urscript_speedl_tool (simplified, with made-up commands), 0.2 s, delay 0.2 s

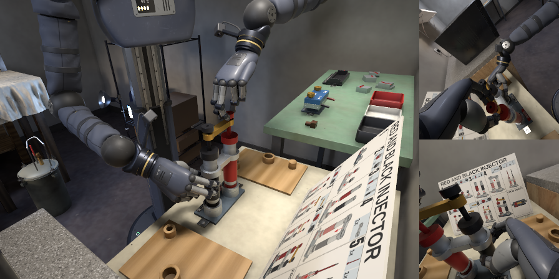R -23 369 472, 70 57 43, 53 -1 -85, 30, tips 15 25 124, 24 70 125, 6 70 125, -10 43 56, -22 42 51. L 34 219 546, 0 100 1, 63 -1 77, 27, tips 19 -26 124, 24 -70 126, 5 -68 125, -9 -41 57, -22 -41 52. Base. Camera 475, -3 47 88, 100 6 0

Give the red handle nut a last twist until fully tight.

right: speedl(in_tool([0.000, 0.000, 0.000, 0.00, 0.00, 0.00]), a=5)
right: rq_move(216)
right: set_thumb([0.000, 0.000, 0.000])
right: set_index([0.000, 0.000, 0.000])
right: set_middle([0.000, 0.000, 0.000])
right: set_ring([0.000, 0.000, 0.000])
right: set_little([0.000, 0.000, 0.000])
left: speedl(in_tool([-0.003, 0.003, -0.003, 0.01, 0.00, -0.15]), a=5)
left: rq_move(171)
left: set_thumb([-0.006, -0.003, 0.000])
left: set_index([0.000, 0.000, 0.000])
left: set_middle([-0.001, 0.008, 0.000])
left: set_ring([-0.003, -0.002, -0.005])
left: set_little([0.004, 0.004, 0.021])
set_base([0.000, 0.000, 0.00])
